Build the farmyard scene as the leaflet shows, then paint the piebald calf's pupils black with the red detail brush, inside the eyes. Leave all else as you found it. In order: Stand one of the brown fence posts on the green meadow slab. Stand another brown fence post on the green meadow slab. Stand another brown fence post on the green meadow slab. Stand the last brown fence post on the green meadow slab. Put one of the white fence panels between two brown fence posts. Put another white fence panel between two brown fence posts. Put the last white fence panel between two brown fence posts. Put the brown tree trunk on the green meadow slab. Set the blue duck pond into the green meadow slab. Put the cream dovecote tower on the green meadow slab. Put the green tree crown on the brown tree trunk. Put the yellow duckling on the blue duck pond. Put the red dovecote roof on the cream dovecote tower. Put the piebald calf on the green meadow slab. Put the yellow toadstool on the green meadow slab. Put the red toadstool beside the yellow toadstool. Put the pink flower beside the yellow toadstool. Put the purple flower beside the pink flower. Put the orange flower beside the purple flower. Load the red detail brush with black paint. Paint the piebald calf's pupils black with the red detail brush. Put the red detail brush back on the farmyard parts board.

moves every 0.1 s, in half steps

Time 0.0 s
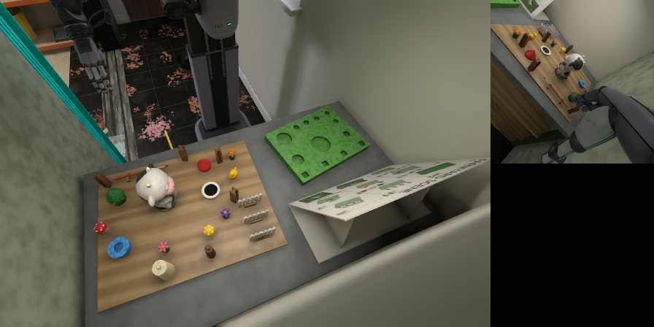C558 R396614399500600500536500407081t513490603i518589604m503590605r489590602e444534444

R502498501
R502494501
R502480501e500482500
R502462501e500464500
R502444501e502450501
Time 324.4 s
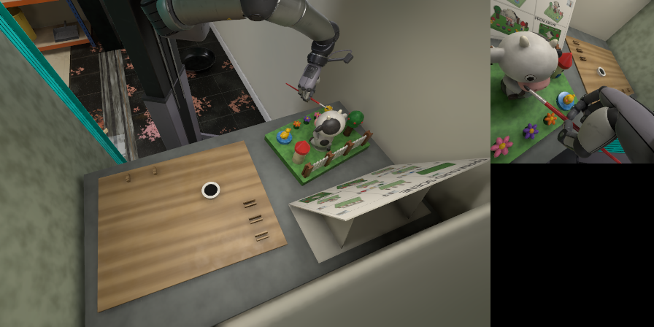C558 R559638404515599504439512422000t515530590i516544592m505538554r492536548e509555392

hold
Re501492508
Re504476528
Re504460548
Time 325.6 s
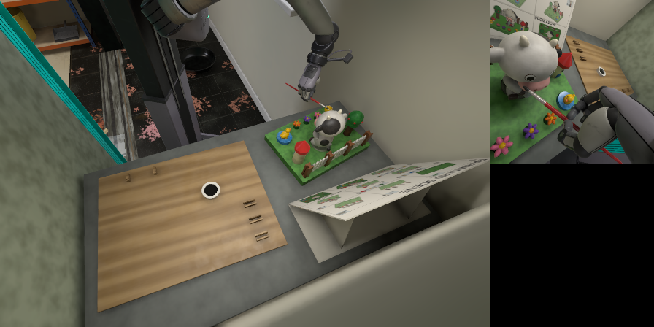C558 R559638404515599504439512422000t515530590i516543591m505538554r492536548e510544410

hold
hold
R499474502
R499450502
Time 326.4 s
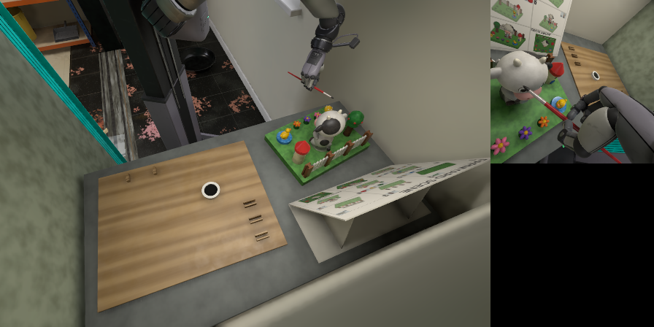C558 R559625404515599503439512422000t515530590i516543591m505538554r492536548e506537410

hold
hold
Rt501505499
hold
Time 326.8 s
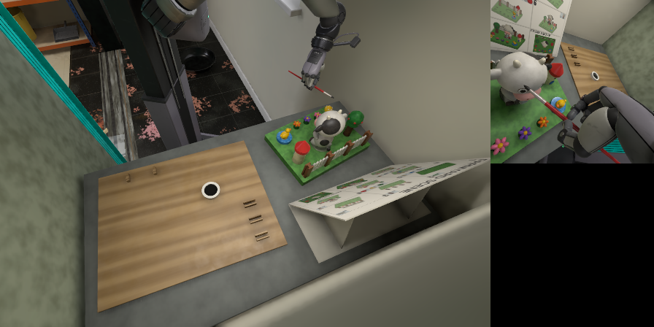C558 R559625404515599504439512422000t515530591i516544592m505538554r492536548e506537410

B500501498
B500504491
B499508482
B498512472
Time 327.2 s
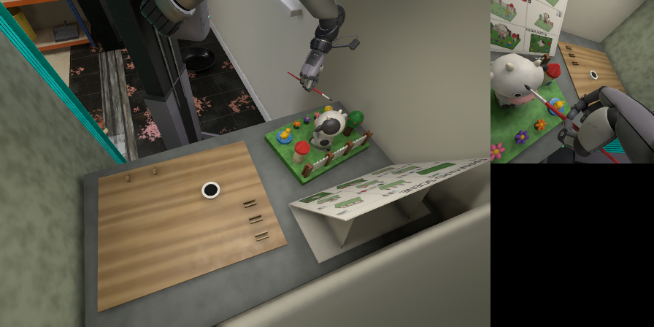C558 R558625402515599503437512424000t515530591i516544592m505538554r492536548e505537410

B498516463
B498520455
B497523447
B497526440
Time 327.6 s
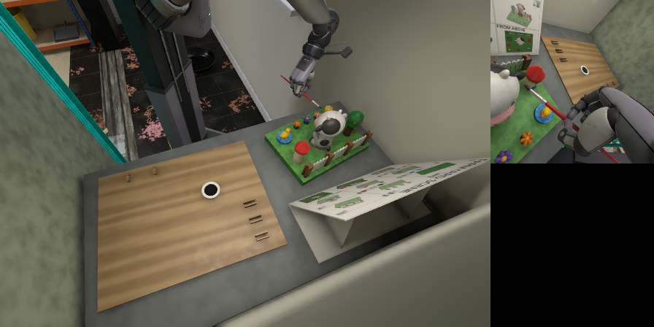C558 R548625394515599501425512435000t515530591i516544592m505538554r492536548e498537410

B498529434
B498531429
B497532425
B497533423
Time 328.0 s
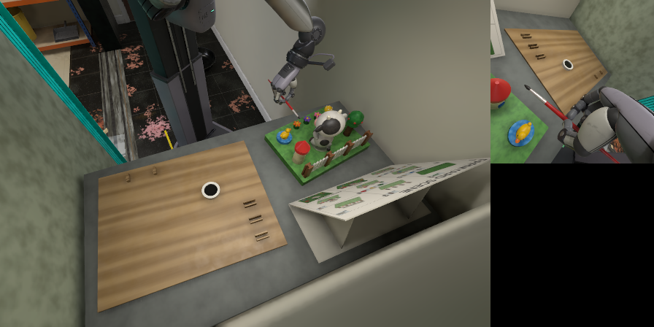C558 R534625386515599498414512450000t515530591i516544592m505538554r492536548e487537412

R499498502 B497534421
B497535420
R500498503499500502500 B497535421
B497533423
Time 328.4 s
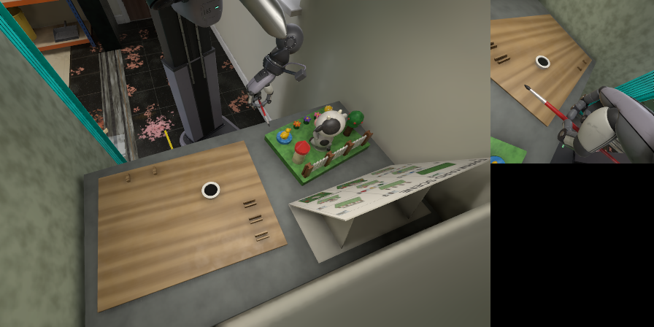C558 R513625380514599494404512475000t515530591i516544592m505538554r492536548e476537417

B498532426
R500500500 B498530431
B497528436
B497525442
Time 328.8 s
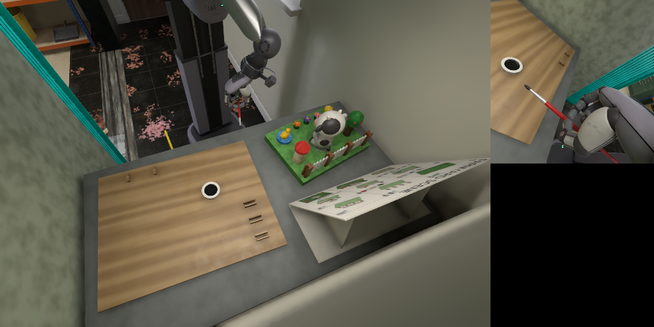C558 R496625379512599491401511496000t515530591i516544592m505538554r492536548e467537423

B498522450
B498518458
B498514466
B499511475
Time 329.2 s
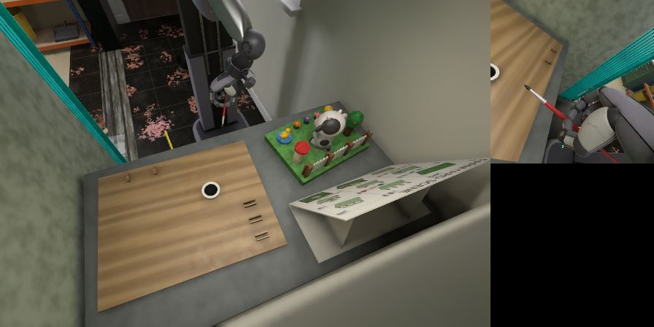C558 R486625380510599490401511508000t515530591i516544592m505538554r492536548e463537428

B499507484
hold
hold
hold
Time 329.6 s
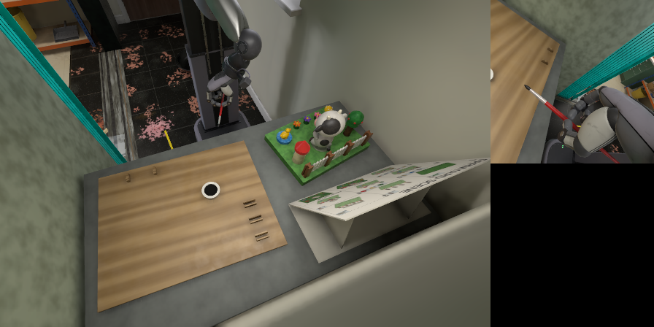C558 R484625381510599489401511510000t515530591i516544592m505538554r492536548e462537429

hold
hold
R478498503500484500500
R450498500500468500500
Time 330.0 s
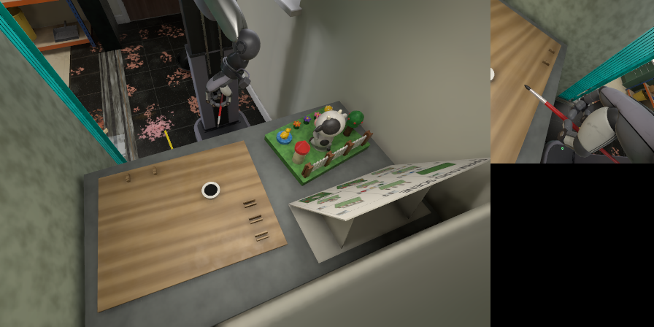C558 R483625381511599490401511505000t515530591i516544592m505538554r492536548e461537429

R427498498497456500500
R419498495497452500500
R419498492497452500500
R418498489499452502500
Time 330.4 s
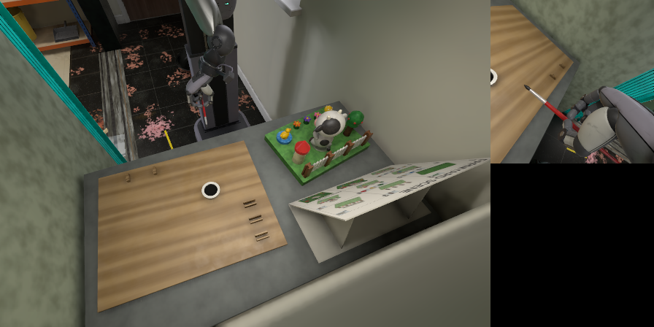C558 R469625379513599492403511477000t515530591i516544592m505538554r492536548e451530431

R418498486499454502500e440472518
R418498486497454500500e440474518
R418498486497454500500t500504497e438478516
R419498485497452500500e434484516
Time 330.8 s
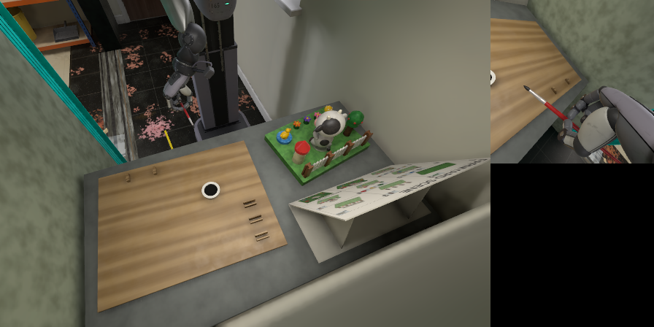C558 R454625377515599495414510450000t515530590i516544592m505538554r492536548e440525434

R423498480497452500500e432490514
R425500474497454500500e432498512
R427500468497454500500e431504509
R431504462496454499500e434512506
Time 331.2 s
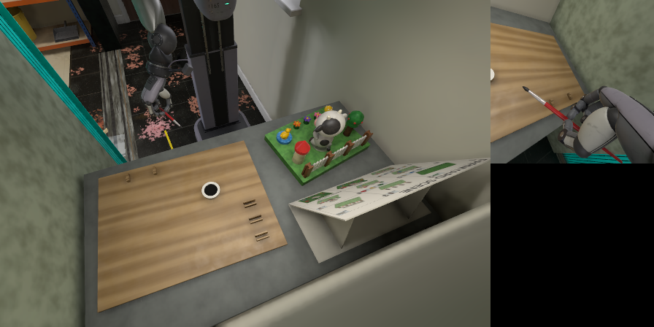C558 R442625373516599497429510430000t515530590i516544592m505538554r492536548e428525436

R438514459497454498500e438522496
R447524458495454496500
R455540459495454496500
R464554461494452498500
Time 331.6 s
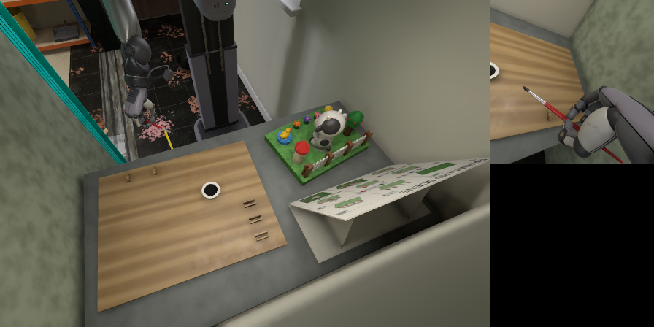C558 R431630364519598500455509411000t515530590i516544592m505538554r492536548e417530435

R469564465494454498500
R472566464494454495500
R472566464494454495500
R472568464494454495500
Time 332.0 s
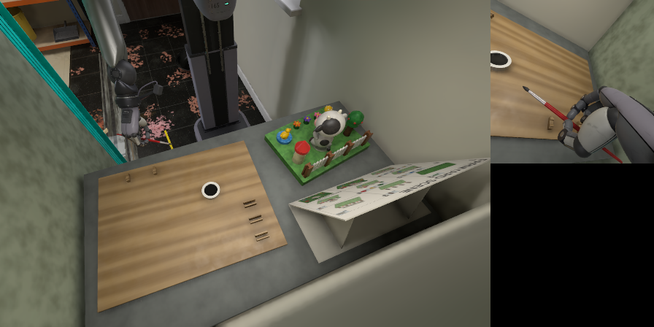C558 R426642358520598503482507402000t515530590i516544592m505538554r492536548e412541429

R472568464494454495500
R472568464494454495500
R470568463494454495500
R472568464494454495500
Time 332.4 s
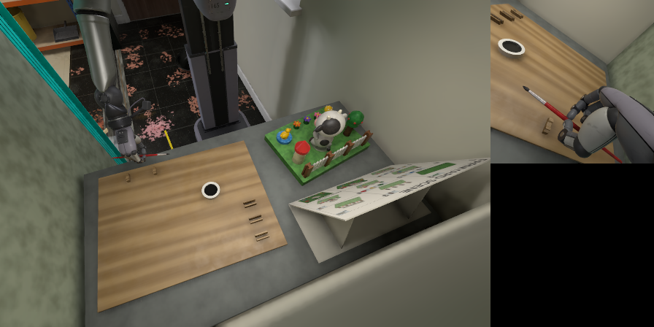C558 R422653352522597505507504400000t515530590i516544592m505538554r492536548e411555422

R475574467492458497500
R480576473494464498500
R486556485497478498500
hold
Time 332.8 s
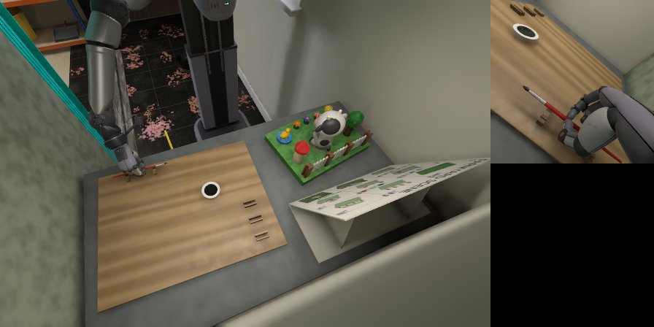C558 R417666347522597508529501404000t515530590i516544592m505538554r492536548e412574418

hold
hold
hold
hold
R500504503499502502500
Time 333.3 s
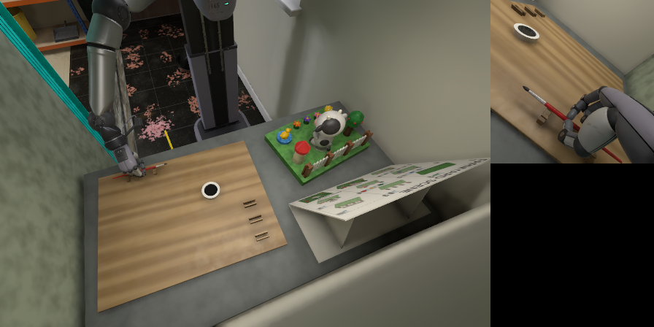C558 R417667347522597508530500405000t515530590i516544592m505538554r492536548e412576418

R500510503499506502500
R500516503
R500516503
R500510503
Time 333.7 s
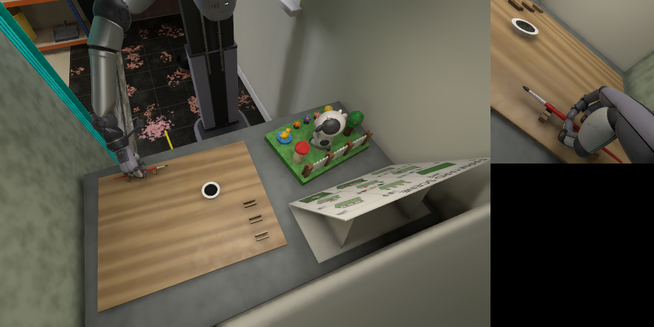C558 R417670347522597507528500404000t515530590i516544592m505538554r492536548e412577418

R502504501
hold
hold
hold
Rt500502499i500498499
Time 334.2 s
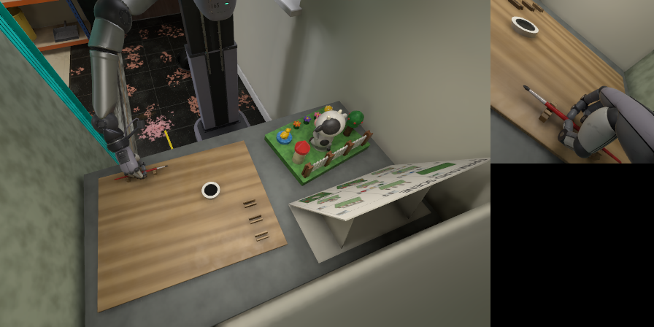C558 R417670347522597507528500404000t515530590i516544592m505538554r492536548e413578418

Rt500500501i500500501
Rt500498500i500502500
Rt500497500i500503500
Rt500496500i500504500
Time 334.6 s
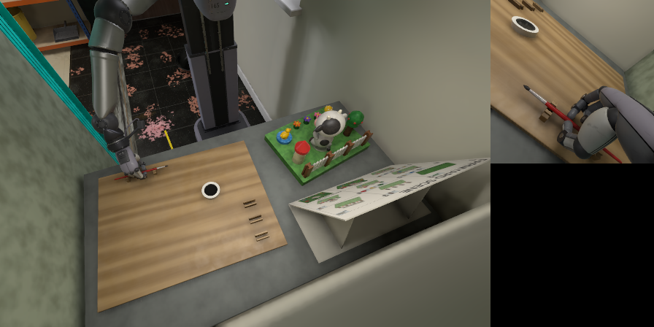C558 R417670347522597507528500404001t515528590i516546592m505538554r492536548e413578418

Rt500492500i499510500m500499502r500499502
Rt499492501i498512500m500499504r500499504
Rt499495501m500499506r500498505
Rm500500505r500499504
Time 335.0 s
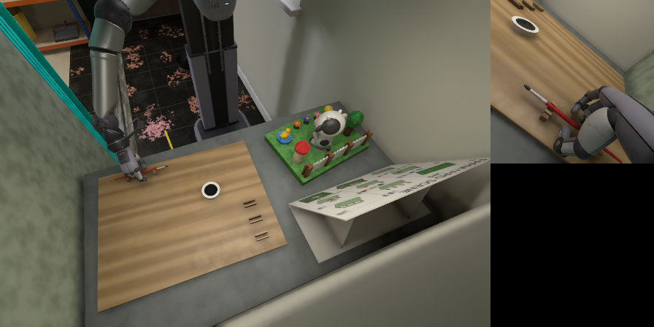C558 R417670347522597507528500404015t514520591i514558592m505536559r492534552e413578418

Rm500500504r500499503
R500490503r500500502
R500476503r500500502
R500454503t499492500i499508500
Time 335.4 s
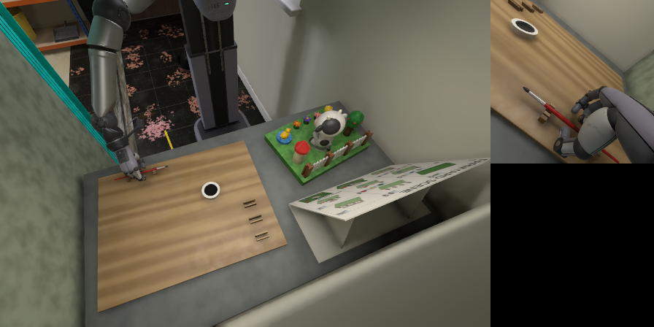C558 R417668347522597507528500404016t514520591i514559592m505536562r492534555e412577419

R500428503t498491500i499509500e500434503
R502406501
R502392501
R500408503t500499500
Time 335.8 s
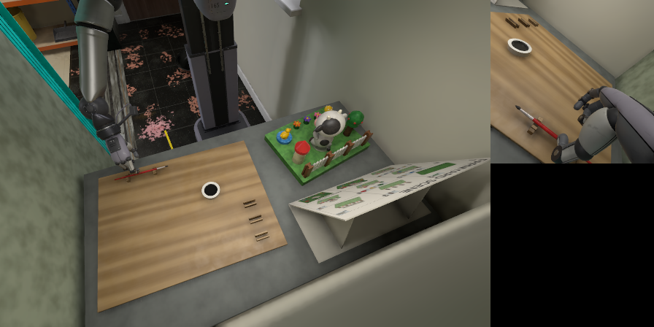C558 R417653347522597506528500404028t512511591i513568592m505536562r492534556e412564420

R500442503
Rt501499500
hold
hold
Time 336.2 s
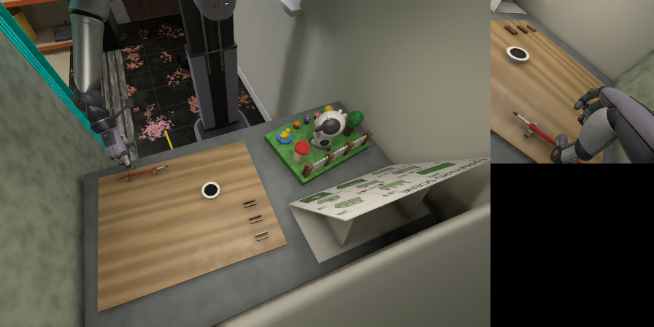C558 R417648347522597507528500404029t513511591i513568592m505536562r492534556e412558421

hold
hold
hold
hold
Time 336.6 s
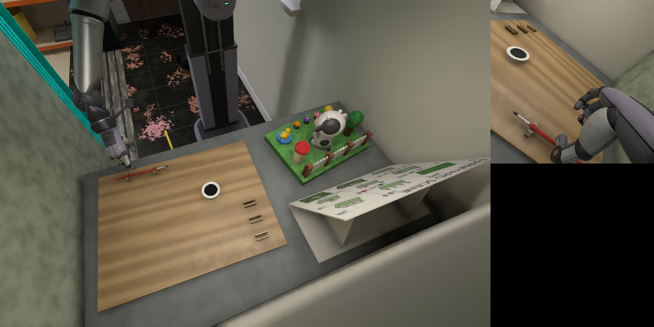C558 R417648347522597507528500404029t513510591i513568592m505536562r492534556e412558421

hold
hold
hold
hold
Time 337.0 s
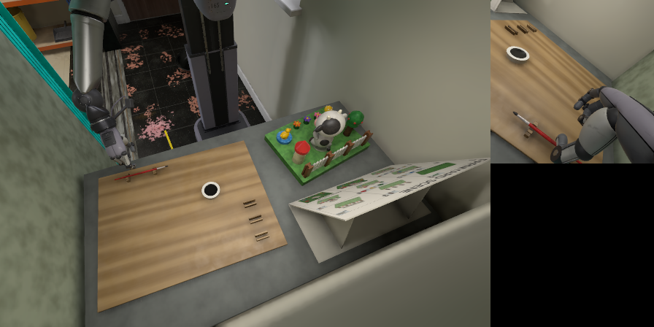C558 R417648347522597507528500404029t513510591i513568592m505536562r492534556e412558421

done
